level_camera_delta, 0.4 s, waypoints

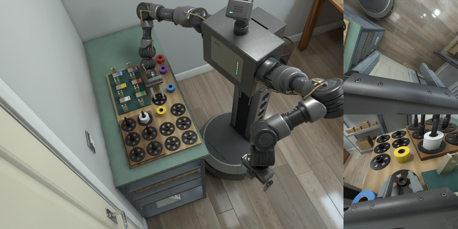R -252 1450 1051, 27 50 -82, -95 0 -31, 41. L 193 1134 400, 0 100 0, 61 0 -79, 110. Base. Camera 1500, -10 84 53, 99 12 0

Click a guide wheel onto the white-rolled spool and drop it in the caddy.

R500513499500499501500 L500500500 B500500500
